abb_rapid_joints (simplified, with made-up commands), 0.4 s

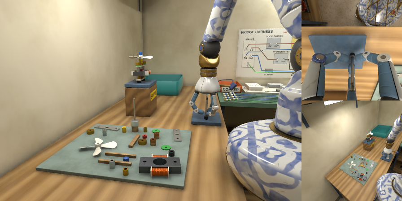R joints 41 28 -6 123 6 29 -120, 325 -271 34, 1 0 -100, 36 93 0, 18, tips 0 -17 132, 15 8 132, -15 8 132. Torso joints 490. Base. Camera 211 558 290, 37 -90 -24, -92 -38 -1
MoveAbsJ [40.7,27.8,-5.7,123.4,5.7,28.6,-119.9], v10, fine, tool0;
g_MoveTo 18.0;
Set_thumb [0.0,-17.1,131.9];
Set_index [15.0,8.2,132.3];
Set_middle [-14.6,8.3,131.9];
Set_torso [489.7];
Set_base [0.0,0.0,0.0];

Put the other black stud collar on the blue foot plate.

MoveAbsJ [37.9,14.8,-7.3,120.6,2.5,44.6,-114.3], v300, fine, tool0;
g_MoveTo 20.3;
Set_thumb [0.0,-17.6,131.8];
Set_index [16.0,9.2,132.3];
Set_middle [-15.0,8.5,131.9];
Set_base [0.0,0.1,0.0];
